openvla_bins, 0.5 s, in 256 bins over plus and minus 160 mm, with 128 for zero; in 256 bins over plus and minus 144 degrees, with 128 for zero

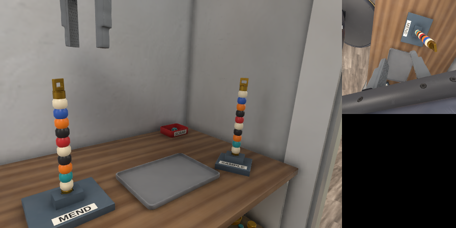R -127 -113 330, -5 97 24, -95 -12 30, 45. Base. Camera 314, 4 -97 -24

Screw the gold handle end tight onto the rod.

done
